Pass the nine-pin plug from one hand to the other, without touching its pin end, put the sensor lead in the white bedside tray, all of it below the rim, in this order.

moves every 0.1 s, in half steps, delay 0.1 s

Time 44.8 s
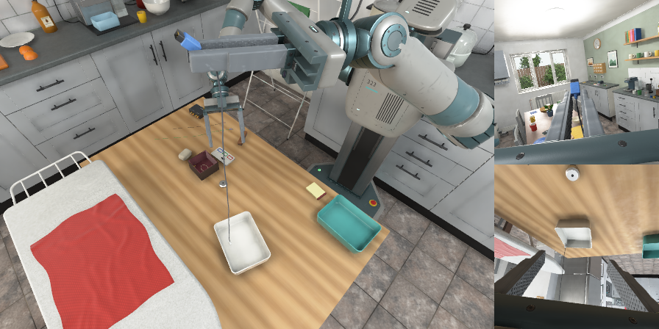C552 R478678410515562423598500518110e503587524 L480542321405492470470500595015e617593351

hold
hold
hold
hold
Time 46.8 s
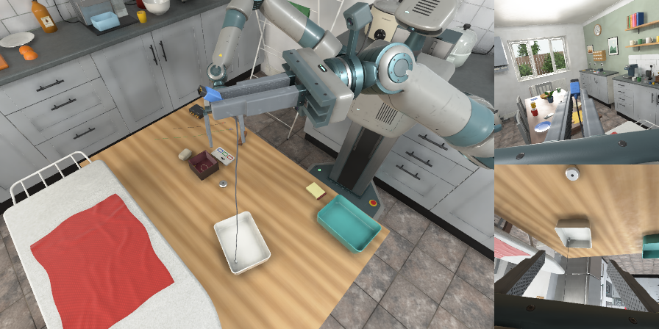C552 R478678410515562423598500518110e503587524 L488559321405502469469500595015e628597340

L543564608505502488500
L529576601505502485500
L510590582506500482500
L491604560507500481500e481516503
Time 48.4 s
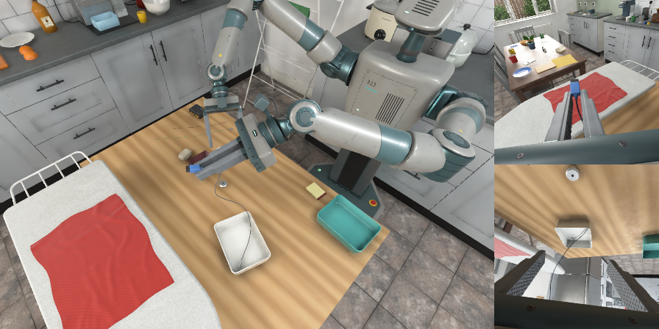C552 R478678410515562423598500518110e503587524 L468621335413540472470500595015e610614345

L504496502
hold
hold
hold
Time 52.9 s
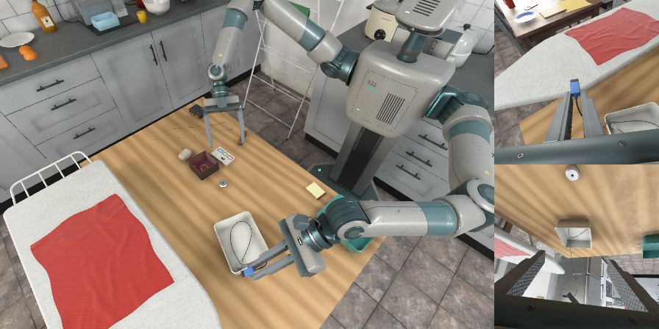C552 R478678410515562423598500518110e503587524 L501667293427564477470500595015e633636325

hold
hold
hold
hold
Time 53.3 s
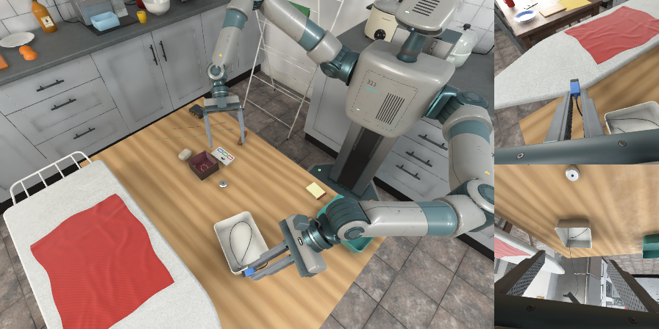C552 R478678410515562423598500518110e503587524 L501668293427565477470500595015e633636324

hold
hold
hold
hold
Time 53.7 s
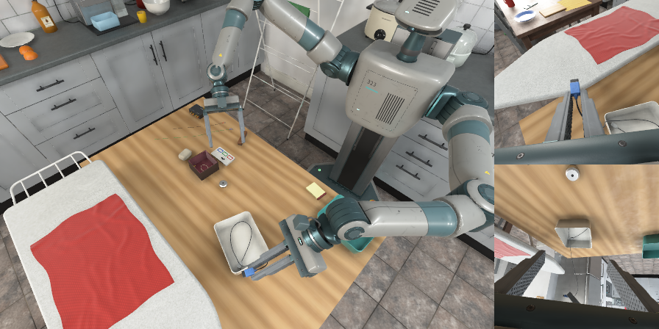C552 R478678410515562423598500518110e503587524 L501668293427565477470500595015e633636324

hold
hold
hold
hold
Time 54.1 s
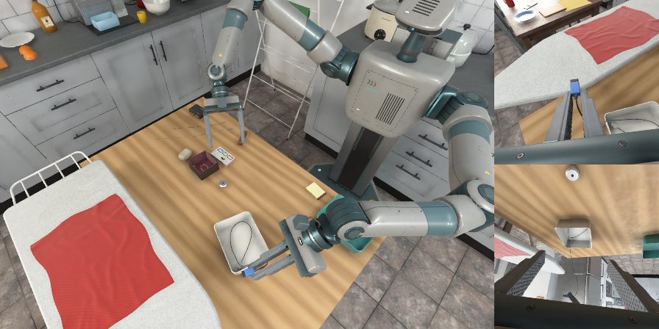C552 R478678410515562423598500518110e503587524 L501668293427565477470500595015e633636324

hold
hold
hold
L499500535501496502500e494488502
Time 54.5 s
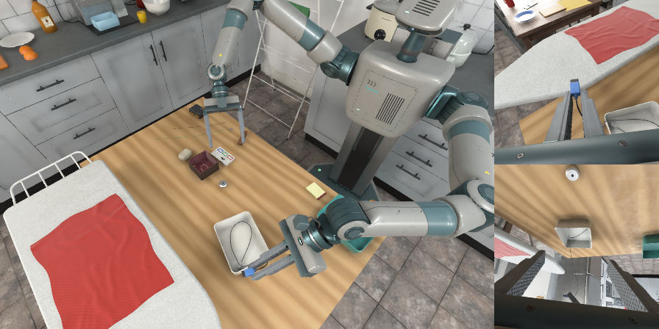C552 R478678410515562423598500518110e503587524 L501668293427565477470500595015e633636324

L493502572501488502500e491484505
L491508606500480500500
L490512620502472496500
L495524620502468493500
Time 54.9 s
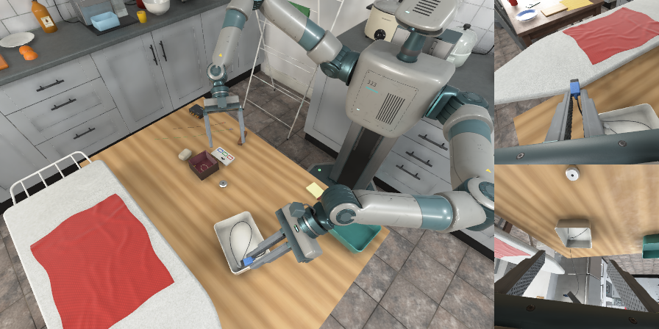C552 R478678410515562423598500518110e503587524 L500668302428564473464500593015e633633325

L502532612503466492500
L508542601505466493500
L515552590506466492500
L520562578508466491500
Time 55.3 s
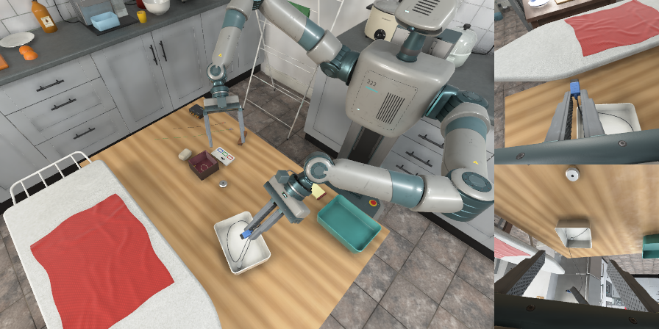C552 R478678410515562423598500518110e503587524 L499674322437567461447500585015e625631330

L522566568509466489500
L521572555509466489500
L518576545509466489500e442526542
L512580532509466489500
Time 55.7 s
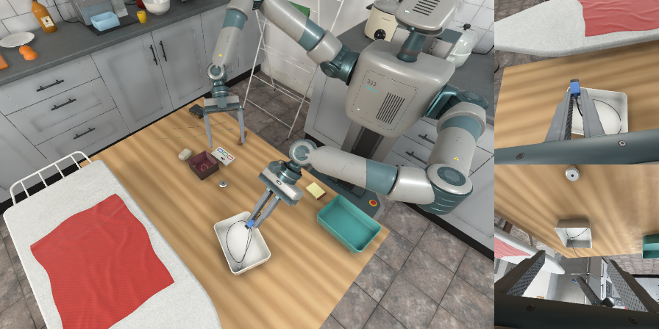C552 R478678410515562423598500518110e503587524 L502685334450573453431499573015e616635335

L504580523512466490500
L495588515513466491500
L485592510515466490500
L475598505516466491500
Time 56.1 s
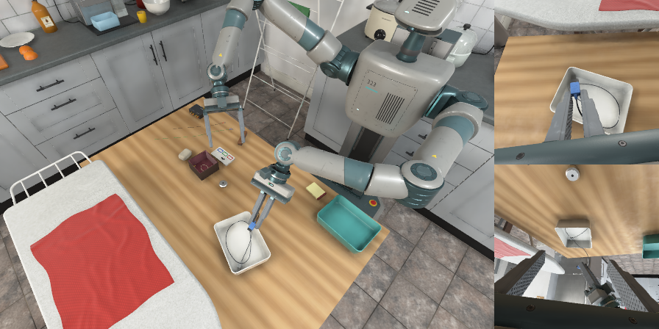C552 R478678410514562423598500518110e503587524 L502699339465579450418500557015e606641343

L471600504516468491500
L473604499516468494500
L476602497516468494500
L483596493515468495500
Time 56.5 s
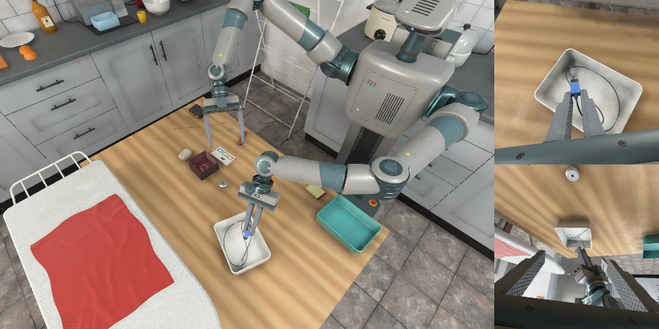C552 R478678410514562423598500518110e503587524 L498717339480585452408500540015e595651356

L488584492513470497500
L492562491510476499500
L496540493506480500500
L499518496503488500500
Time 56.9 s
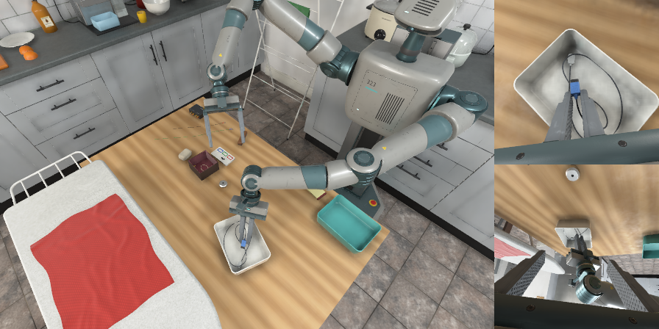C552 R478678410514562423598500518110e503587524 L494733338491590458403500522015e586660372

L503506500501492502500
hold
hold
hold
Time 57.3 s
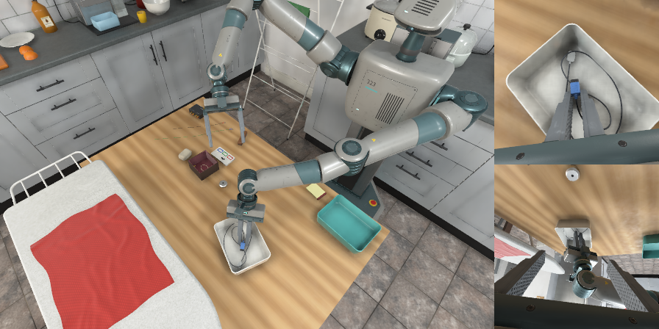C552 R478678410515562423598500518110e503587524 L493735338493591458401500516015e581661383

L508496501498500501519
L507496502
hold
hold
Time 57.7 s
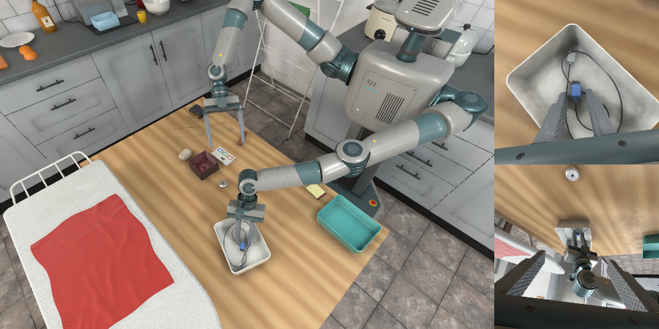C552 R478678410515562423598500518110e503587524 L493735337493590458401500516034e582661381

L507490505
L507476508502500499500
L507450515
L509422526
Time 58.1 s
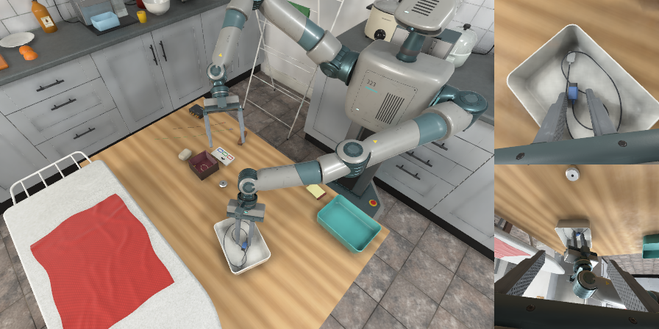C552 R478678410515562423598500518110e503587524 L493734338493590458401500516034e582660381

L520402530e526460435
L535390528e531454426
L556394515
L581410499
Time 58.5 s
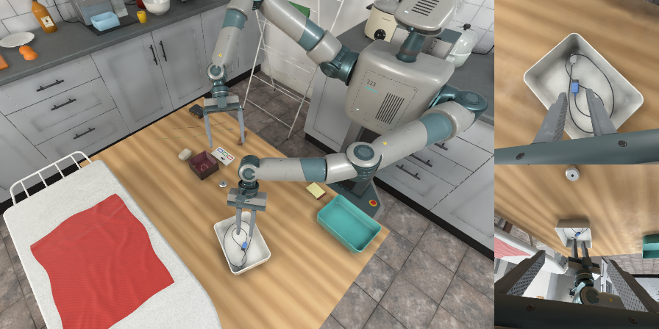C552 R478678410515562423598500518110e503587524 L495720342493591458401500516034e586654371

L603430485
L617442473
L621446469502498499500
L624446470
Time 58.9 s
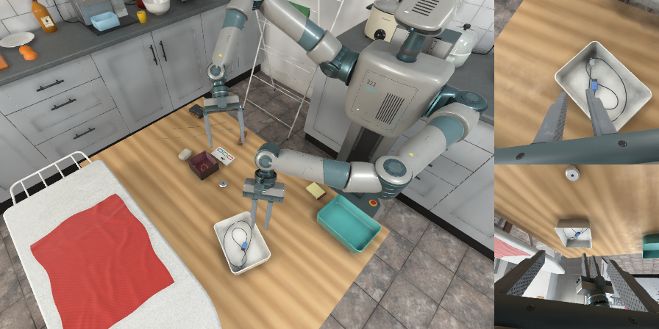C552 R478678410515562423598500518110e503587524 L510707341492590458401499517034e599648351

L617452473
L601458476
L579466482e562470455
L556476486e543466471
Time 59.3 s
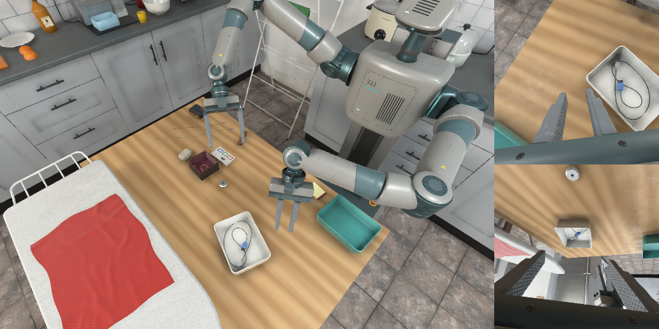C552 R478678410515562423598500518110e503587524 L529698336492590458401499516034e615644336

L536486493e524470485
L519492497
hold
L504498499
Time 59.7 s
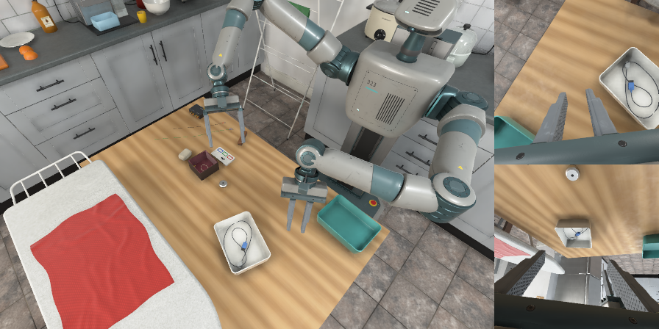C552 R478678410515562423598500518110e503587524 L536695334493590458401500516034e621639332

hold
hold
hold
hold
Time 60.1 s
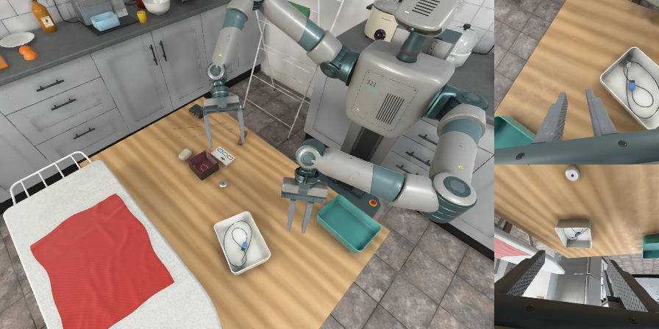C552 R478678410515562423598500518110e503587524 L536695334493591458401500516034e621639332

L503498500
hold
hold
hold
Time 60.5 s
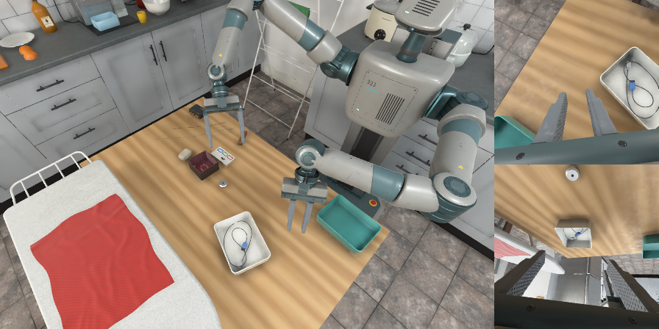C552 R478678410515562423598500518110e503587524 L536695334493591458401500516034e621639332

hold
hold
hold
hold
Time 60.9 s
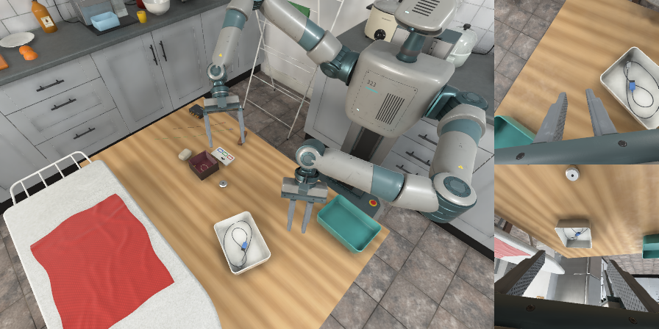C552 R478678410515562423598500518110e503587524 L536695334493591458401500516034e621639332

done
